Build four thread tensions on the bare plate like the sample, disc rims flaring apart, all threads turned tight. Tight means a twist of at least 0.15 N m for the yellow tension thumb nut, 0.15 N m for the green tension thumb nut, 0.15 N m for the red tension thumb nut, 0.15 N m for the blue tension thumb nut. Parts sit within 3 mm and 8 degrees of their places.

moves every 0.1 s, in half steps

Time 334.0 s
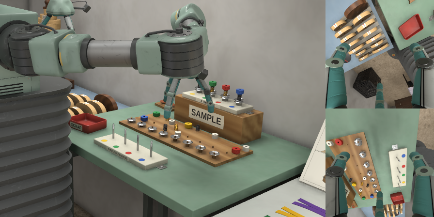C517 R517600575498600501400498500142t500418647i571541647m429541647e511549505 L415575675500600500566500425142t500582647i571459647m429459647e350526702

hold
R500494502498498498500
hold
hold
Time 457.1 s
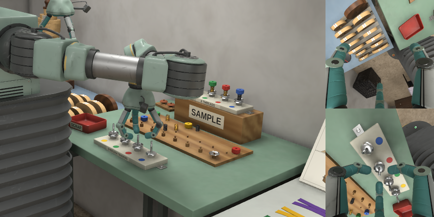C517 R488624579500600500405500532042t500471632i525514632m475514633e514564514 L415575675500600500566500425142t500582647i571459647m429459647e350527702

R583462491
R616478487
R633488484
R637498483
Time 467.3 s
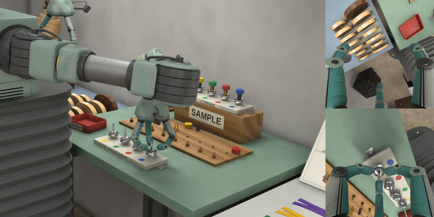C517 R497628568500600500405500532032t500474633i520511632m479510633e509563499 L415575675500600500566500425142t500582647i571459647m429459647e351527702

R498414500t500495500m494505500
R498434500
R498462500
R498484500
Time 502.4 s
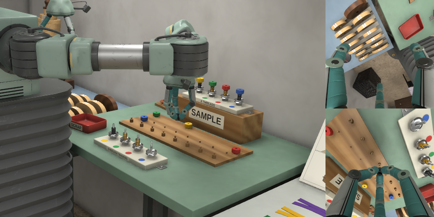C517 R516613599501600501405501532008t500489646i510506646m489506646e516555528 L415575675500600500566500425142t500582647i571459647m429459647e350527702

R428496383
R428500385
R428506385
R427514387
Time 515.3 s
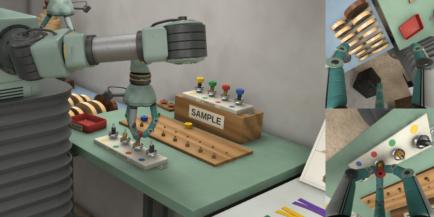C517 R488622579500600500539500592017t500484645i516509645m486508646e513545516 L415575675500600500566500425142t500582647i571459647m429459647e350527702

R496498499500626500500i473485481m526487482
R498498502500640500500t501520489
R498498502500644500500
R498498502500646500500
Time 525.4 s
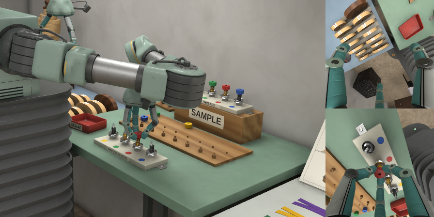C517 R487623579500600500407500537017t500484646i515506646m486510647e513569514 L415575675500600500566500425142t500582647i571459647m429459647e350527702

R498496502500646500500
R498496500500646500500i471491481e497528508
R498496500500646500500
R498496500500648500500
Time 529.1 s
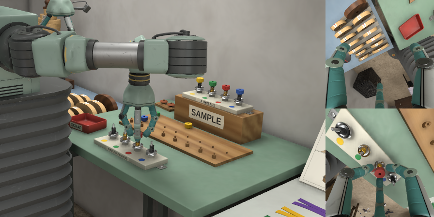C517 R487623579500600500591500458034t500475646i521513647m478513646e514552516 L415575675500600500566500425142t500582647i571459647m429459647e350526702

R498496498500352500500
R498498498500352500500
R498498498500354500500
R500498500500352500500
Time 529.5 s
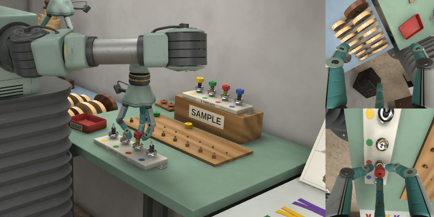C517 R487623579500600500592500539034t500475646i521513647m478513646e514548516 L415575675500600500566500425142t500582647i571459647m429459647e350526702

R498498500500352500500
R498496500500352500500
R498498500500378500500e496472509
R498498500500422500500
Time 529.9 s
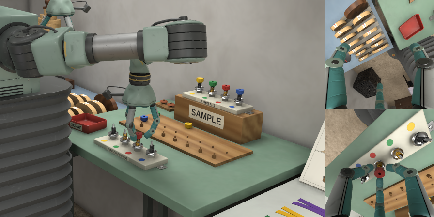C517 R487623579500600500536500593034t500475646i521513647m478513646e513544517 L415575675500600500566500425142t500582647i571459647m429459647e350526702

hold
hold
hold
hold
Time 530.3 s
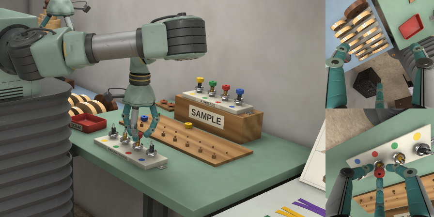C517 R487623580500600500520500598034t500475646i521513647m478513646e513543517 L415575675500600500566500425142t500582647i571459647m429459647e350527702

R498496498500502500500t500504500i497498500m503498500
R498496498500506500500t500505500i496497500
R498498498500510500500i496497500m504498500
R498498500500520500500t500505500i496497500m504498500
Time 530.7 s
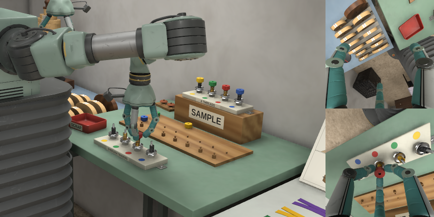C517 R487623579499600500524500597025t500480646i518510647m482511646e513543517 L415575675500600500566500425142t500582647i571459647m429459647e350527702

R498498500500556500500t500505500i496498500m504498500
R500498500500596500500t500505500i495498500m504498500
R498498500500626500500t500501499i498499499m501499499
R498498498500640500500t500509495i488493493m511492494
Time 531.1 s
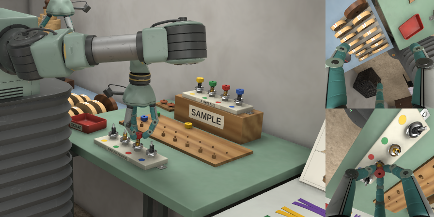C517 R487623579500600500569500573021t500482647i516509647m484510647e513545516 L415575675500600500566500425142t500582647i571459647m429459647e350527702

R498498498500644500500t500518490i478488485m521486486
R498498498500646500500t500523487i472484480m527483481
R498498498500646500500m525483481
R498496500500648500500i473485481m524483482
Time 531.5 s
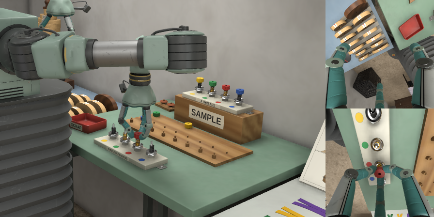C517 R487623579500600500600500499017t500483646i514508646m487510645e513550515 L415575675500600500566500425142t500582647i571459647m429459647e350527702

R498496500500648500500
R498496500500648500500e502522500
R498496500500646500500
R498496500500646500500
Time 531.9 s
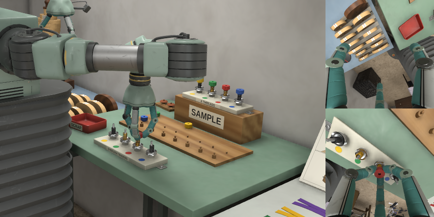C517 R487623579500600500567500426017t500483646i514508646m486510645e514554515 L415575675500600500566500425142t500582647i571459647m429459647e350527702

R498496500500646500500
R498496500500646500500m523482482
R498496500500646500500
R498496500498646500500e503518505
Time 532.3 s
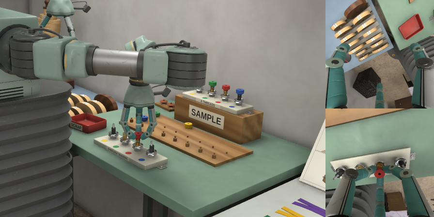C517 R487623579500600500492500400017t500483646i514508646m486509645e514559514 L415575675500600500566500425142t500582647i571459647m429459647e350527702

R498496500498648500500
R498496500500648500500
R498496500500648500500
R498496500500646500500i475484481m523482482
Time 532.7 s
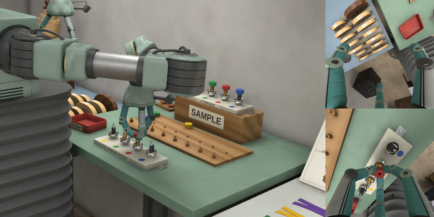C517 R487623579500600500421500439017t500483646i514508646m486509645e514562514 L415575675500600500566500425142t500582647i571459647m429459647e350527702

R498496500500646500500
R498496500500646500500
R498496500500646500500
R498496500498646500500
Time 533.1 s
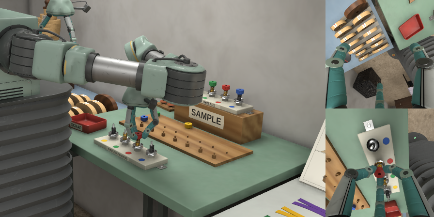C517 R487623579500600500401500516017t500483646i514508646m486509645e513567514 L415575675500600500566500425142t500582647i571459647m429459647e350527702

R500496500498646500500
R500496500500648500500
R498496500500648500500
R498496500500648500500m522481482
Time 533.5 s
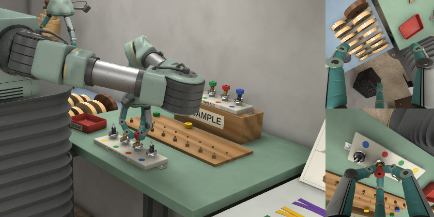C517 R487623579500600500445500584017t500483646i514508646m486509645e513573515 L414575675500600500566500425142t500582647i571459647m429459647e350527702

R498496500500646500500e497528506
R498496498500638500500
R498496498500600500500
R498496498500556500500
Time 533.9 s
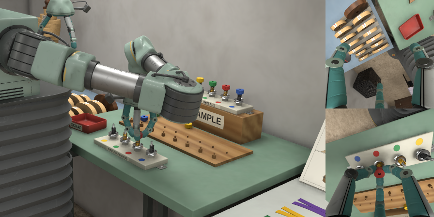C517 R487623580499600500512500599017t500483646i514508646m486509645e512577515 L415575676500600500566500425142t500582647i571459647m429459647e350527702

hold
hold
hold
hold
R498496498500496500500t500512494i487491492m512489492
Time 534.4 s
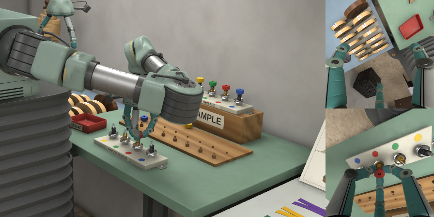C517 R487623580499600500517500599017t500483646i514508646m486509645e512578515 L415575676500600500566500425142t500582647i571459647m429459647e350527702

R498496498500486500500t500499500i499500500m501500500
R498496498500448500500t500498500i501501500m499501500
R498496498500406500500t500498500i502501500m498501500
R498498498500374500500t500497500i503501500m498501500
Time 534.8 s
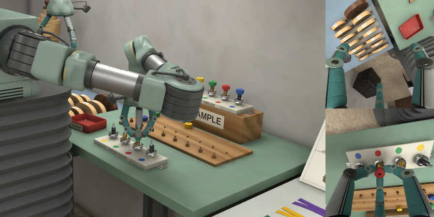C517 R487623579499600500485500599023t500480646i516510646m483510646e512576515 L414575675500600500566500425142t500582647i571459647m429459647e350527702

R498498500500358500500t500495500i505502500m495503500
R500498500500354500500i505502500
R500498500502352500500t500497500
R498498500502352500500i502501500
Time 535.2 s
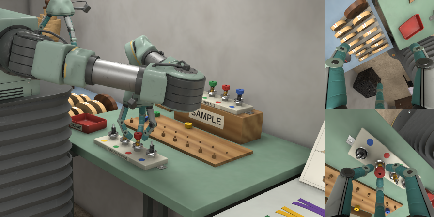C517 R487623579500600500424500565033t500476646i521512646m479513646e513571515 L415575675500600500566500425142t500582647i571459647m429459647e350527702

R498498500500352500500
R498496498500354500500t500499500
R498496498500354500500
R498498498500354500500
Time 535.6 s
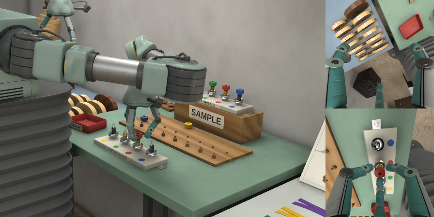C517 R487623579500600499401500488034t500475646i522512646m479513646e514566515 L415575675500600500566500425142t500582647i571459647m429459647e350527702

R498498500500352500500e504466501
R498498500500352500500
R498496500500352500500
R498498500500352500500
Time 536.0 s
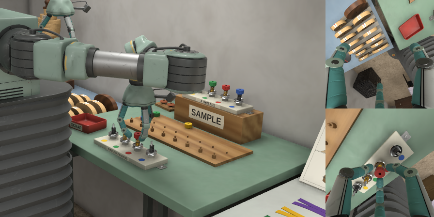C517 R487623579500600499451499413035t500475646i522512646m479513646e514561515 L415575675500600500566500425142t500582647i571459647m429459647e350527702

R498498498502352500500
R498498498502352500500
R498496498500354500500
R498496500500354500500
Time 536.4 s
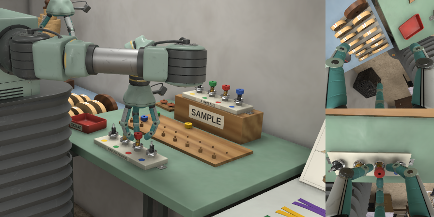C517 R487623579500600500531500405035t500475646i522512646m479513646e514557515 L415575675500600500566500425142t500582647i571459647m429459647e350527702

R498496500500352500500
R498498500500352500500e499470506
R498498498500352500500
R498498498500352500500
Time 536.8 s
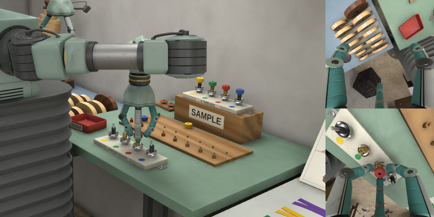C517 R487623579500600500591500459035t500475646i522512646m479513646e514552515 L414575675500600500567500425142t500582647i571459647m429459647e350527702

R498496500500352500500
R498498500500352500500
R498498500500354500500
R498498500500354500500
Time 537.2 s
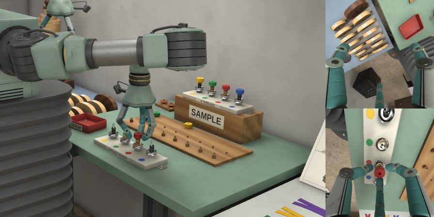C517 R487623579500600500592500540035t500475646i522512646m479513646e513549516 L415575675500600500566500425142t500582647i571459647m429459647e350527701

R498498498500354500500e499472508
R498498498500352500500
R500496500500360500500
R498498500500398500500
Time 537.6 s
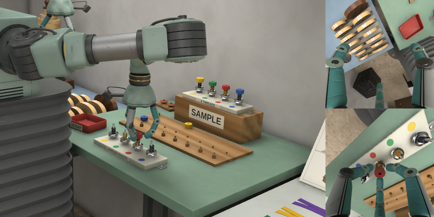C517 R487623579500600500535500594035t500475646i522512646m479513646e513544517 L415575675500600500566500425142t500582647i571459647m429459647e350527702

hold
R498498498500478500500
hold
hold
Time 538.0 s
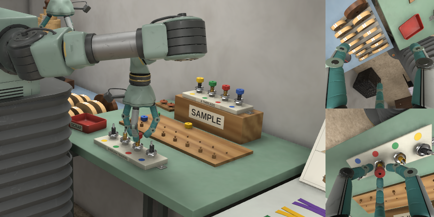C517 R487623579500600500519500598035t500475646i522512646m479513646e513543517 L415575675500600500566500425142t500582647i571459647m429459647e350527702

hold
R498498500500502500500t500504500i496498500m503498500
R498498500500506500500
R498498500500510500500t500504500i496498500
R498498500500520500500t500504500i496498500m503498500
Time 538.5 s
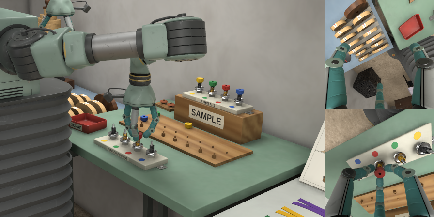C517 R487623579500600500523500597027t500479646i518510646m481511646e513543517 L415575675500600500566500425142t500582647i571459647m429459647e350527702

R498498500500556500500t500504500i496498500m503498500
R498498500500596500500t500504500i496498500m503498500
R498498498500626500500t500499500i496497500m503498500
R498498500500640500500t500501500i498499499m500499500
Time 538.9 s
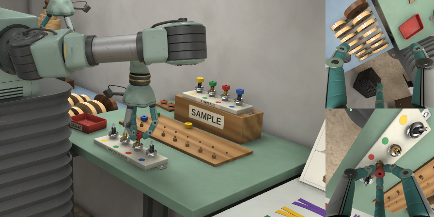C517 R487623579500600500568500573022t500480647i516508647m484510647e513546517 L414575675500600500566500425142t500582647i571459647m429459647e350527702

R500498500500644500500t500510495i487494493m510494494e503520496
R498498498500646500500t500518491i478489486m520488487
R500498498500648500500t500522487i471486479m527484480
R498496498500648498500t500521488m526484482
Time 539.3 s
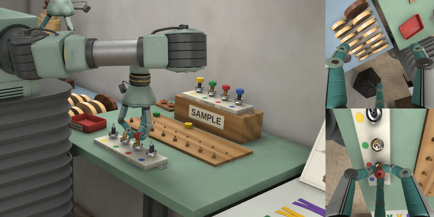C517 R487623580500600500600500500017t500484645i515505646m486510645e513549516 L415575676500600500566500425142t500582647i571459647m429459647e350527702

R498496498500648498500i472488481
R498494498500646500500
R498496498500646500500i471489481m524483482
R498496498500648500500
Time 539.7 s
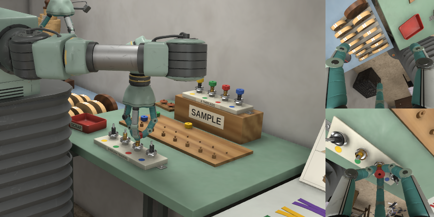C517 R487623580500600500575500434017t500484645i515505645m486510645e514554515 L415575676500600500566500425142t500582647i571459647m429459647e350527702

R498496498500648500500
R498496498500648500500e500520500
R498496498500646500500
R498494498500646500500
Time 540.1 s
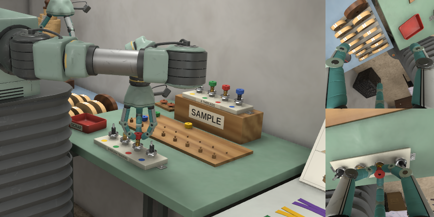C517 R488623579500600500502500400017t500484645i515505645m486510645e514558515 L415575675500600500566500425142t500582647i571459647m429459647e350527702

R496496499500646500500i471490481
R496496499500648500500
R496496499500648500500
R498496500500648500500
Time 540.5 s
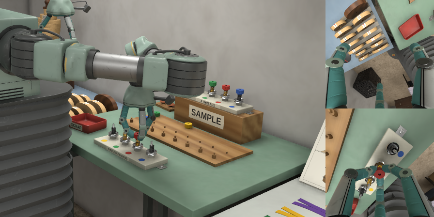C517 R488623579500600500421500439017t500484645i515505645m486509645e514563514 L415575675500600500566500425142t500582647i571459647m429459647e350527702

R498496500498646500500
R498496500498646500500
R498496500500646500500
R498496500500646500500
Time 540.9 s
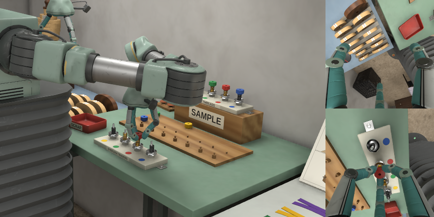C517 R487623579500600500400500506017t500484645i515506645m486510645e513568514 L415575675500600500566500425142t500582647i571459647m429459647e350527702

R498496500500648500500t500520489i471491481m524482482e497524504
R498496502500648500500
R498496502500648500500
R500496500500646498500
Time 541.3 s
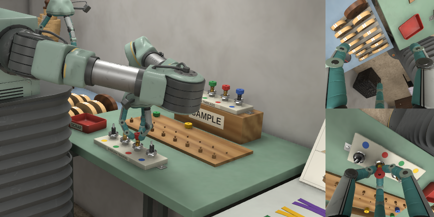C517 R487623579499600500446500584017t500484645i514506646m485509645e513572514 L415575675500600500566500425142t500582647i571459647m429459647e350527702

R500496500500646498500
R500496500500640500500
R500496500500602500500
hold
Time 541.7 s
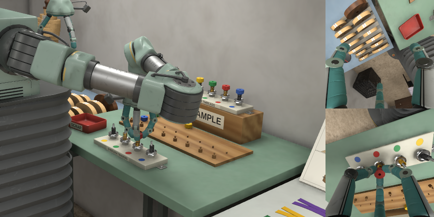C517 R487624579499600500513500599017t500484645i514506645m485509645e512578515 L414575676500600500566500425142t500582647i571459647m429459647e350527702

hold
hold
hold
R500496500500500500500
hold
